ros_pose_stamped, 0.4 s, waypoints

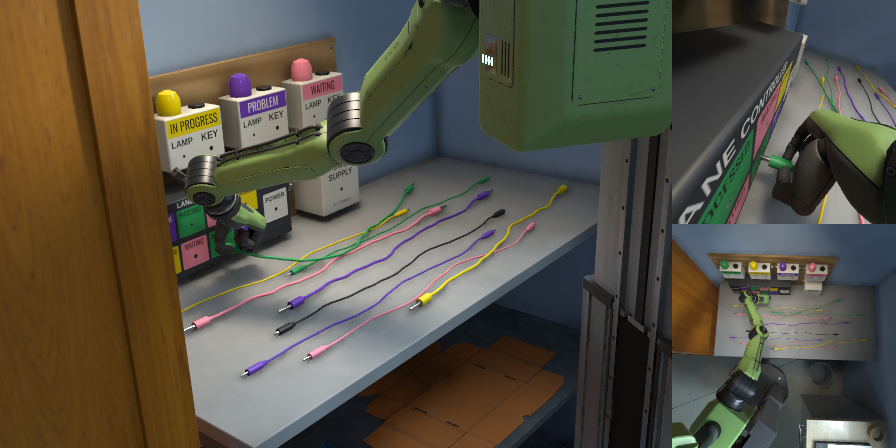R 378 -638 858, 21 -25 -95, -86 -51 -6, 2, tips 17 34 106, 18 57 108, 6 45 63, -10 43 56. Base. Camera 480 805 1455, -19 -91 -36, -97 23 -6
pose: {position: {x: 0.3776, y: -0.6382, z: 0.8584}, orientation: {x: 0.856, y: -0.490, z: 0.155, w: 0.056}}
gripper: {position: 0.0019}
thumb: {thumb_x: 0.0175, thumb_y: 0.0343, thumb_z: 0.1063}
index: {index_x: 0.0184, index_y: 0.0572, index_z: 0.1081}
middle: {middle_x: 0.0064, middle_y: 0.0453, middle_z: 0.0628}
ring: {ring_x: -0.0101, ring_y: 0.0429, ring_z: 0.0558}
base: {forward: 0.0000, left: 0.0000, turn_left: 0.000}

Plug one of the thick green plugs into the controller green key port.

pose: {position: {x: 0.3798, y: -0.6428, z: 0.8587}, orientation: {x: 0.855, y: -0.491, z: 0.157, w: 0.052}}
gripper: {position: 0.0000}
thumb: {thumb_x: 0.0218, thumb_y: 0.0583, thumb_z: 0.0895}
index: {index_x: 0.0244, index_y: 0.0351, index_z: 0.0912}
middle: {middle_x: 0.0065, middle_y: 0.0445, middle_z: 0.0633}
ring: {ring_x: -0.0100, ring_y: 0.0425, ring_z: 0.0561}
